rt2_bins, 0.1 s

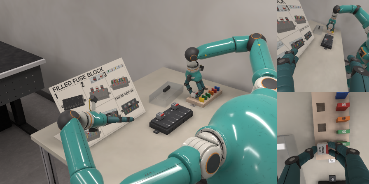R 496 -325 47, 2 -19 -98, -100 -6 -1, 26, tips 0 -22 146, 12 21 147, -12 21 147. L 440 270 195, 18 -88 -44, -94 -29 19, 126, tips 0 75 145, 12 -74 147, -12 -74 147. Base. Camera -332 859 814, 64 -60 -47, -70 -72 -4

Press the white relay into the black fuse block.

0 128 128 128 128 128 128 239 128 133 126 128 124 126 128 125 127 128 128 128 128 128 128 0 128 128 128 128 128 128 128 128 128 128 128 128
